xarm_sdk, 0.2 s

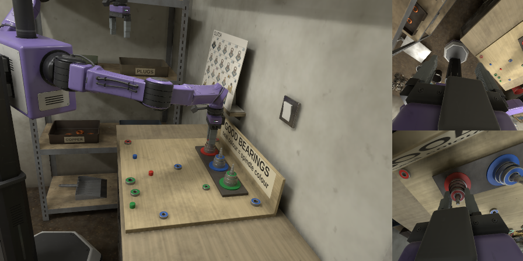R 548 -509 948, 0 0 -100, -70 -71 0, 33. L 491 51 1317, 0 0 -100, 0 -100 0, 94. Base. Camera -412 -1122 1481, 74 54 -40, 62 -78 11
right.set_servo_cartesian([547.7, -508.9, 947.9, -179.8, -0.2, -44.5])
right.set_gripper_position(302)
left.set_servo_cartesian([491.5, 50.9, 1316.6, 180.0, -0.1, 0.0])
left.set_gripper_position(850)
base.move(0.0, 0.0, 0.0)

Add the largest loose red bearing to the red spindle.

right.set_servo_cartesian([547.8, -509.4, 946.6, -179.8, -0.2, -50.8])
right.set_gripper_position(208)
left.set_servo_cartesian([492.0, 50.5, 1316.4, 180.0, 0.0, 0.0])
